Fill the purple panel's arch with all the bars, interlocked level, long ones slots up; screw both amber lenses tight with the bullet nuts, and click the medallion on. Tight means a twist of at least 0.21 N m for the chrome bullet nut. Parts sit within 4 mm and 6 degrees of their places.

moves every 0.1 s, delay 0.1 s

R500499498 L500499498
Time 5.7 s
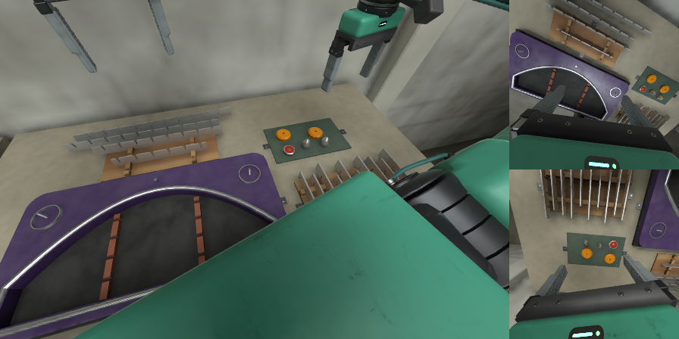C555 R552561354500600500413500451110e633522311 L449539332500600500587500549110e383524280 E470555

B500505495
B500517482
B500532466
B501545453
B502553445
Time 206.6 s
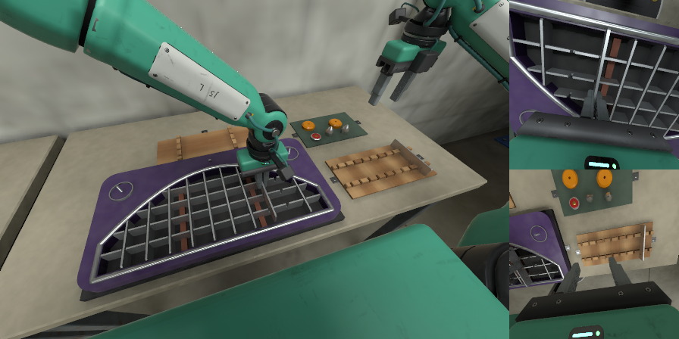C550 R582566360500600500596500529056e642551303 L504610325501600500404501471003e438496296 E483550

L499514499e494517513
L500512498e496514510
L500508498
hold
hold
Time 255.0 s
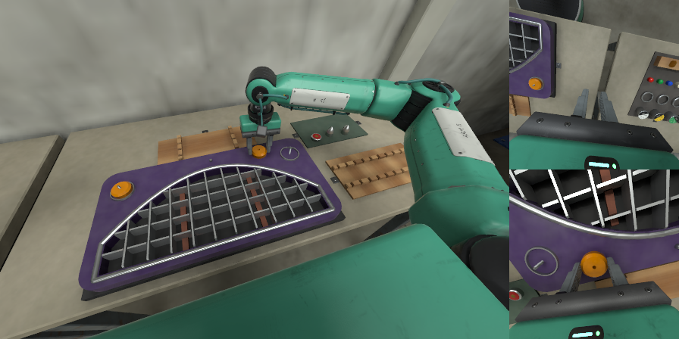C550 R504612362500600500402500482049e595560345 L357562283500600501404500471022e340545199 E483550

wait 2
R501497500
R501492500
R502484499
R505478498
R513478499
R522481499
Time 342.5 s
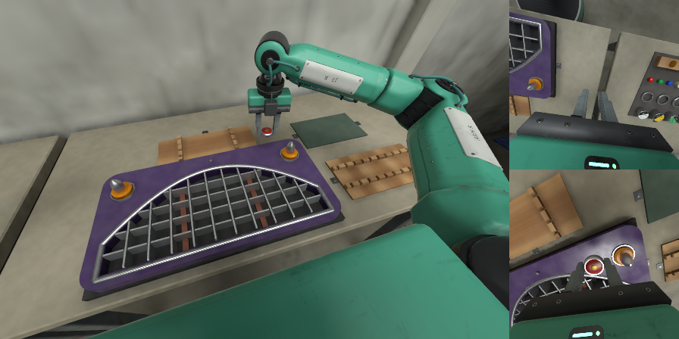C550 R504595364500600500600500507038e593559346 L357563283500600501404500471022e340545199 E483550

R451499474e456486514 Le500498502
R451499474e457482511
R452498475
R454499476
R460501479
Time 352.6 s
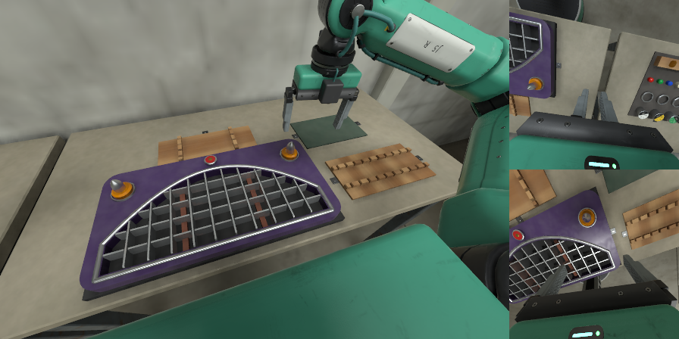C550 R532570340500600500600500507110e620544329 L357563283500600501404500471022e340545199 E483550

done
